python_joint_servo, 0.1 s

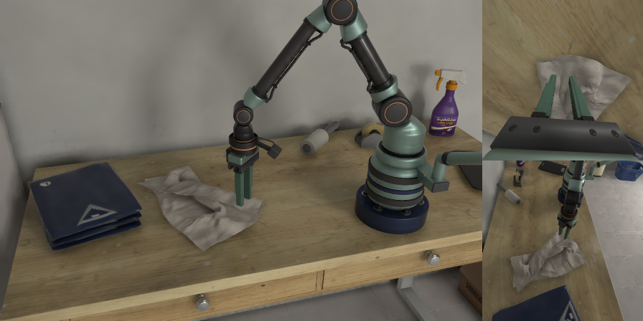R joints 13 27 118 36 32, 362 -86 49, 0 0 -100, 71 70 0, 25. Camera 587 870 718, -19 -85 -50, -97 23 -1
arm.servo_j([0.232, 0.471, 2.051, 0.622, 0.562])
arm.gripper.move(0.025)

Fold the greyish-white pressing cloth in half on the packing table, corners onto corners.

arm.servo_j([0.241, 0.486, 2.047, 0.612, 0.555])
